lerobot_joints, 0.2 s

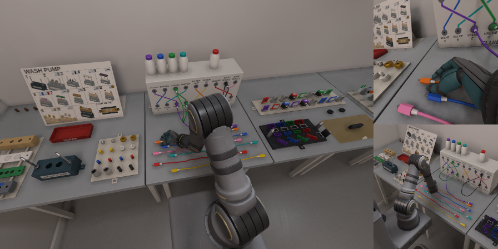R joints -17 39 -8 128 -42 -52 84, 460 196 11, 2 81 -59, 100 -7 -6, 10, tips 13 23 105, 13 55 105, 5 37 62. Torso joints 569. Base. Head -10 51. Camera 14 145 676, 62 -11 -78, -17 -98 0
{"j1.pos": -17.0, "j2.pos": 39.1, "j3.pos": -8.2, "j4.pos": 128.0, "j5.pos": -41.7, "j6.pos": -52.1, "j7.pos": 84.0, "grip.pos": 13, "thumb_x.pos": 12.6, "thumb_y.pos": 22.9, "thumb_z.pos": 104.8, "index_x.pos": 13.2, "index_y.pos": 55.0, "index_z.pos": 105.1, "middle_x.pos": 5.2, "middle_y.pos": 36.5, "middle_z.pos": 62.4, "t1.pos": 569.1, "forward.pos": 0.0, "left.pos": 0.0, "turn_left.pos": 0.0, "pan.pos": -10.0, "tilt.pos": 50.9}

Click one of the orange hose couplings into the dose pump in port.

{"j1.pos": -17.1, "j2.pos": 39.3, "j3.pos": -8.2, "j4.pos": 128.0, "j5.pos": -41.7, "j6.pos": -51.9, "j7.pos": 84.0, "grip.pos": 4, "thumb_x.pos": 12.6, "thumb_y.pos": 28.9, "thumb_z.pos": 104.7, "index_x.pos": 13.3, "index_y.pos": 51.0, "index_z.pos": 105.1, "middle_x.pos": 4.8, "middle_y.pos": 36.6, "middle_z.pos": 62.4, "t1.pos": 569.0, "forward.pos": -0.2, "left.pos": 0.0, "turn_left.pos": 0.0, "pan.pos": -10.0, "tilt.pos": 50.9}
